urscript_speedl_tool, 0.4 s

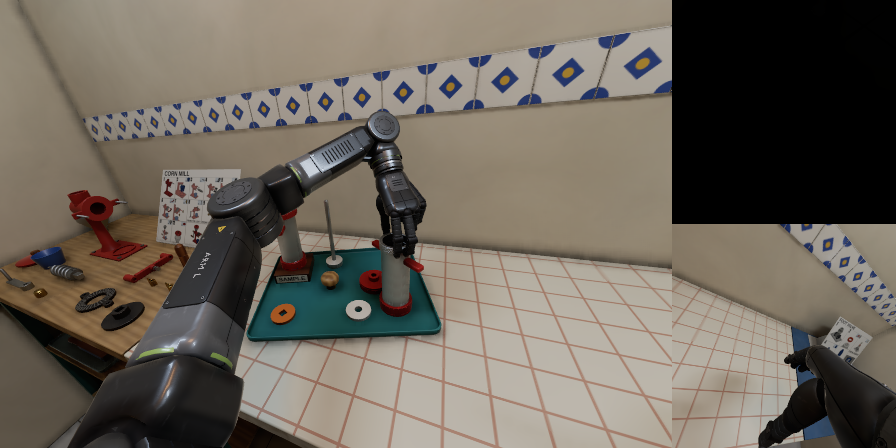R 481 162 63, 0 100 0, 72 0 69, 96, tips 15 -12 123, 21 106 124, 4 106 125, -13 107 122, -28 104 102. L 88 273 430, 1 100 0, -22 0 98, 56, tips 15 -11 124, 25 -81 125, 6 -83 125, -10 -42 56, -22 -42 51. Head 47 21. Camera 1303, -5 45 89, 99 11 0

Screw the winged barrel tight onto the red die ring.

speedl(in_tool([0.000, 0.002, 0.001, 0.00, 0.00, 0.00]), a=5) # right
rq_move(0) # right
set_thumb([0.000, 0.000, 0.000]) # right
set_index([0.000, 0.000, 0.000]) # right
set_middle([0.000, 0.000, 0.000]) # right
set_ring([0.000, 0.000, 0.000]) # right
set_little([0.000, 0.000, 0.000]) # right
speedl(in_tool([-0.003, 0.001, -0.017, 0.00, 0.00, 0.00]), a=5) # left
rq_move(100) # left
set_thumb([-0.008, 0.106, 0.027]) # left
set_index([0.007, -0.059, 0.010]) # left
set_middle([0.001, -0.060, 0.015]) # left
set_ring([0.000, 0.000, 0.000]) # left
set_little([0.000, 0.000, 0.000]) # left
set_head([0.00, 0.00])
